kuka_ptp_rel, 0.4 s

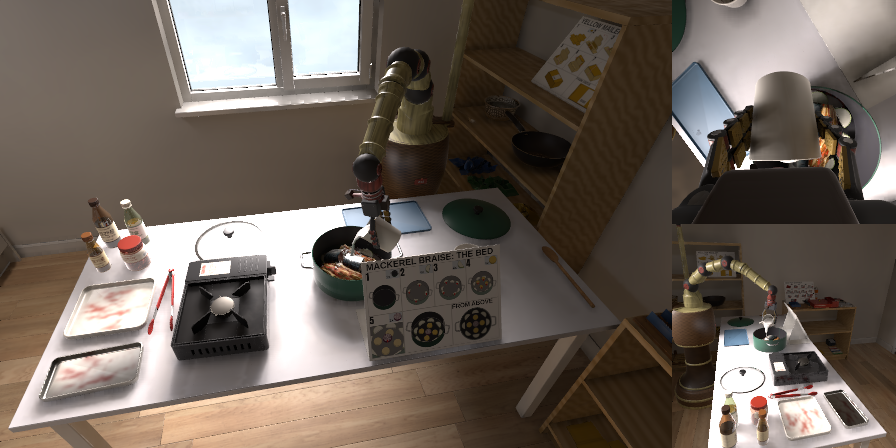R joints 32 49 14 58 11 67 -94, 673 -340 187, -4 23 -97, 84 -52 -16, 87. Torso joints 241. Base. Camera 1599 -663 1022, -76 14 -63, 19 98 -1

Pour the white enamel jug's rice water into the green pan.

PTP_REL {A1 3.44, A2 2.14, A3 -0.11, A4 -1.55, A5 8.41, A6 2.79, A7 -7.83}
GRIP(77.2)
